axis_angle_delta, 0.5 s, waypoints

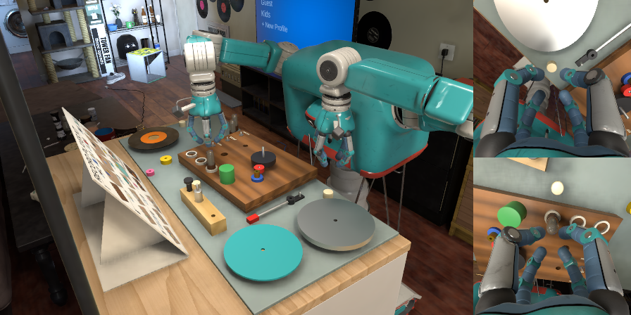R 506 -23 138, 0 1 -100, -47 -88 -1, 28, tips 0 -21 123, 20 0 123, 0 20 123, -20 0 123. L 325 240 137, 0 -1 -100, 100 9 0, 31, tips 0 23 123, 22 0 123, 0 -22 123, -23 0 123. Base. Camera 883 797 584, -42 -76 -49, -86 52 -6

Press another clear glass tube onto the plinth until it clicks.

right position: 0.0 0.0 -0.1; rotation: -0.22 0.95 -0.21 0.2; gripper: 2.7; thumb: 0.0 0.0 0.0; index: 0.0 0.0 0.0; middle: 0.0 0.0 0.0; ring: 0.2 0.0 -0.1
left position: 0.0 0.0 0.0; gripper: 3.2; thumb: 0.0 0.0 0.0; index: 0.0 0.0 0.0; middle: 0.0 -0.1 0.0; ring: 0.0 0.0 0.0
base: -2.8 0.4 -3.6
